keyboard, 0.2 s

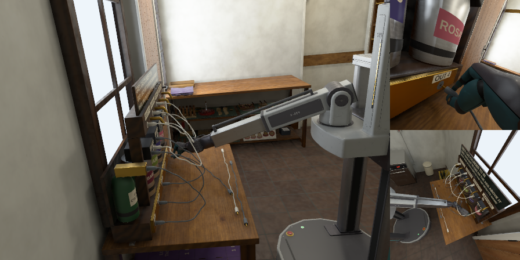R -191 752 1622, -53 82 21, -31 -42 85, 0, tips 18 35 122, 16 62 122, 7 33 70, -8 28 64, -17 31 56. Base. Camera 798, -3 34 94, 100 8 0

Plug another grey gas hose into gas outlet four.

> a5 r1
